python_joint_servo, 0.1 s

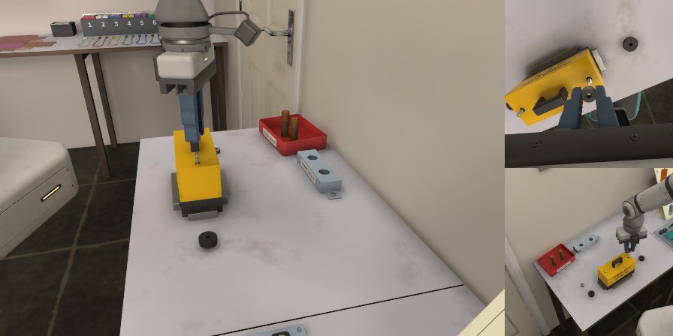R joints -25 12 127 0 41 22, 413 166 967, -1 0 -100, 5 -100 0, 16. Torso joints 493. Base. Camera 605 -312 1182, -18 86 -49, 98 20 -1
arm.servo_j([-0.436, 0.214, 2.216, 0.005, 0.718, 0.380])
arm.gripper.move(0.016)
torso.move(0.493)
base.move(0.000, 0.000, 0.000)

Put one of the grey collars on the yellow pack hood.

arm.servo_j([-0.434, 0.251, 2.232, 0.005, 0.666, 0.376])
arm.gripper.move(0.000)
